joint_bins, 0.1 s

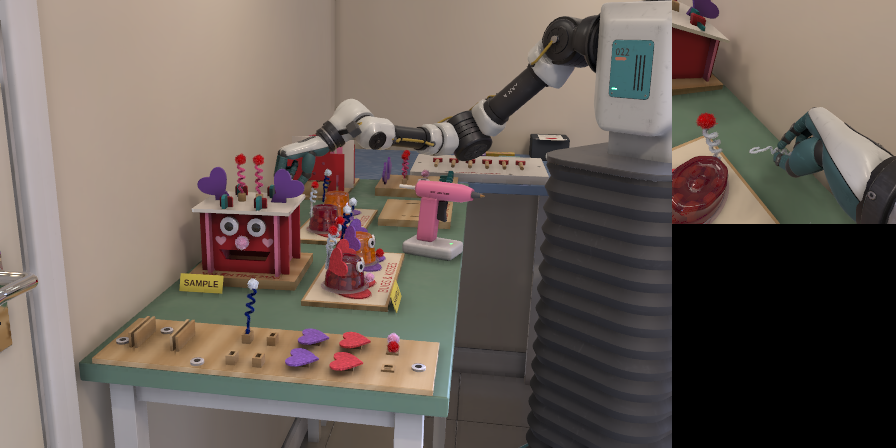R joints 8 46 95 23 -50 36, 534 -515 81, 32 -3 -95, 87 -39 30, 0, tips 15 35 124, 16 56 125, 6 44 68, -9 40 60, -21 40 54. Torso joints 360. Base. Camera 1346 811 434, -56 -78 -27, -81 58 0

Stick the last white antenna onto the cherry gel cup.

118 119 134 92 141 123 0 128 128 128 129 128 127 128 128 128 128 128 128 128 128 128 128 128 128 128
